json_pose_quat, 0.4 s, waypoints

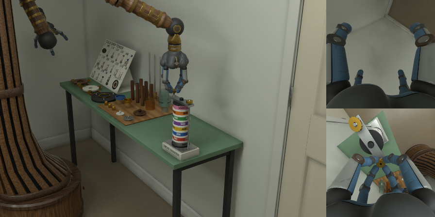R 476 -850 303, 0 0 -100, -26 96 0, 23, tips 0 -22 179, 22 1 179, 0 21 179, -21 0 178. L 395 581 246, 39 42 -82, -23 -82 -53, 195, tips 0 110 179, 110 0 179, 0 -110 179, -110 0 179. Base. Camera -583 -2370 951, 51 78 -37, 84 -55 0
{"right": {"position": [0.476, -0.850, 0.303], "rotation": [0.002, -0.133, 0.991, 0.000], "gripper": 0.023, "thumb": [0.000, -0.022, 0.179], "index": [0.022, 0.001, 0.179], "middle": [0.000, 0.021, 0.179], "ring": [-0.021, 0.000, 0.178]}, "left": {"position": [0.395, 0.581, 0.246], "rotation": [0.253, -0.939, 0.166, -0.162], "gripper": 0.195, "thumb": [0.000, 0.110, 0.179], "index": [0.110, 0.000, 0.179], "middle": [0.000, -0.110, 0.179], "ring": [-0.110, 0.000, 0.179]}, "base": [0.000, 0.000, 0.000]}

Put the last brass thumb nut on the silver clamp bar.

{"right": {"position": [0.476, -0.850, 0.299], "rotation": [0.002, -0.133, 0.991, -0.001], "gripper": 0.009, "thumb": [-0.002, -0.011, 0.173], "index": [0.007, 0.001, 0.171], "middle": [0.001, 0.003, 0.169], "ring": [-0.010, 0.001, 0.173]}}
